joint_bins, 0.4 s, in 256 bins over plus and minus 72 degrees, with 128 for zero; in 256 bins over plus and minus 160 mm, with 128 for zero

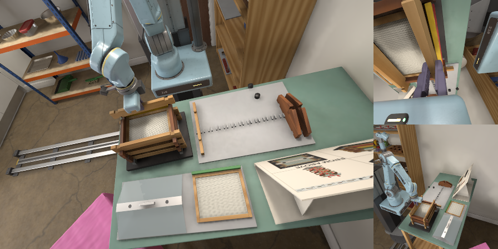R joints -10 10 -25 123 -9 56 -127, 420 -78 180, 0 0 -100, -100 -7 0, 11. Torso joints 497. Base. Camera 821 139 650, -51 -11 -86, 11 98 -19

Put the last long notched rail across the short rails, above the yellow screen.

129 131 129 131 133 121 128 1 128 128 128 128
